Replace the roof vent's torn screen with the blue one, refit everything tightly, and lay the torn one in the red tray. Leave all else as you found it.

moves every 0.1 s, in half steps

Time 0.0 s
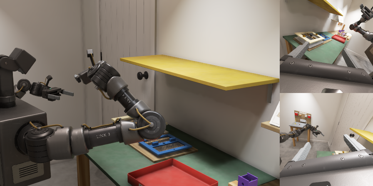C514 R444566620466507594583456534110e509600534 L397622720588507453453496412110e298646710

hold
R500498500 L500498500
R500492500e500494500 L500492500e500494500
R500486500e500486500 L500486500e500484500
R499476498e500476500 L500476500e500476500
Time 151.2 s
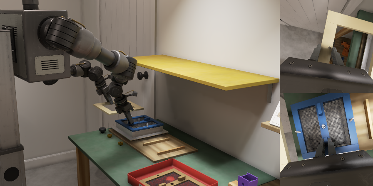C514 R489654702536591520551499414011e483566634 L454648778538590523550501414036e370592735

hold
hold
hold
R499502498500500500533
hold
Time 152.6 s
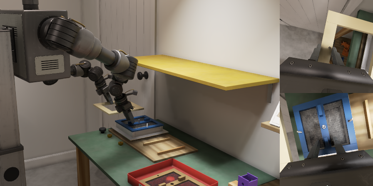C514 R488652702536591521551500414044e484565633 L454648778538590523550501414036e370592735

R496470486501488497500 L518498469
R486476464501478497500 L536498441
R478488436501468497500 L551496420e533522462
R471496414502460499500 L561496402
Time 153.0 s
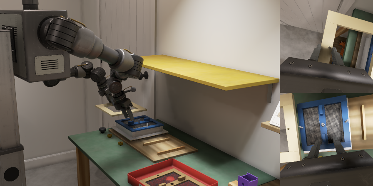C514 R486647696534590526562499421044e492564627 L460648769538590523551501414036e373595731

R466500403503458498500 L565496397
R465504404503456498500 L567496393
R463510409503456498500 L568496395e550516452
R469524422502456499500 L563498398e548514453
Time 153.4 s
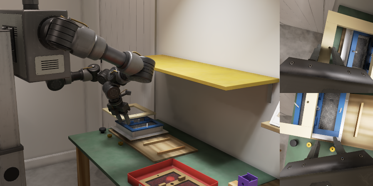C514 R480648679527589536581499442044e504565611 L473647750538590523551501414036e382598723

R475542438502456499500 L558500406e544510458
R482558457503458501500 L549500421e536504467
R488570477504460500500 L539502439
R493566493504468500500 L529504456
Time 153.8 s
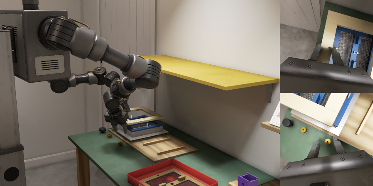C514 R476657669516588544594499466044e508567598 L483647734537590523551501414036e389600716

R496552500503476501500 L522504464
R497532502503486501500 L514502474
L507502486
R500504500
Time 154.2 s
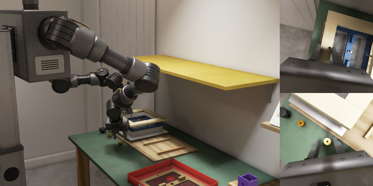C514 R475665669511588547597500477044e508570596 L486648729538590523551501414036e392599714

R500500500500500500500
R500500500
hold
hold
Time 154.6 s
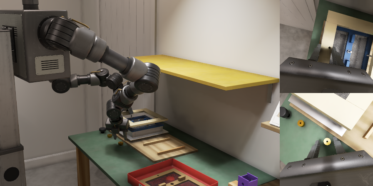C514 R475665669511588547597500477044e508570596 L486648729538590523550501414036e392599714

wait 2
L500502500
L501506502
L501508502
L500508500
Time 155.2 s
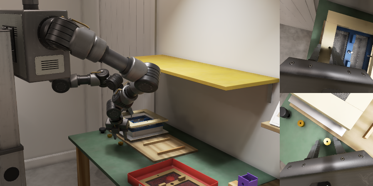C514 R475665669511588547597500477044e508570596 L486650729538590523550501414036e392599715

L499510498
L499510498
L500510500
L500510500
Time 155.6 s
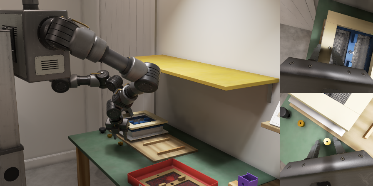C514 R475665669511588547597500477044e508570596 L486652729538590523550501414036e391599715

L500510500
L499510498
L500510500
L499510498
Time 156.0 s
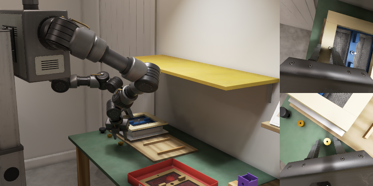C514 R475665669511588547597500477044e508570596 L486654729538590523551501414036e391599716

L500510500
L499506498
hold
hold
hold
